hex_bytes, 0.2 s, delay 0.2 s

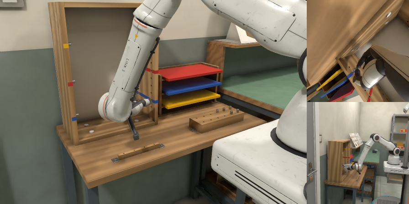R -35 372 993, 65 3 76, -69 44 57, 0, tips 24 53 155, 26 79 156, 9 62 100, -14 58 89, -30 56 80. Base. Camera 480, 0 35 94, 100 0 0

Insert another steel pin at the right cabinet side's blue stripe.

72695287B77D6BE6B7FFF800800800800800800800800800800800800800800800800800800
